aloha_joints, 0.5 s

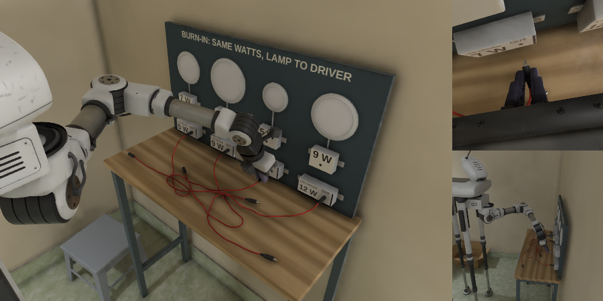R joints -44 95 97 113 112 73 -73, 779 -97 64, 42 0 -91, -2 -100 0, 11. Torso joints 634. Base. Camera 117 -538 680, 63 55 -55, 66 -75 0
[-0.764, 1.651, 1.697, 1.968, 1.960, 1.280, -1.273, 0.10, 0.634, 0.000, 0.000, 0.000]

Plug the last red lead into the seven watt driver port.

[-0.744, 1.643, 1.698, 1.916, 1.962, 1.266, -1.252, 0.00, 0.634, 0.000, 0.000, 0.000]
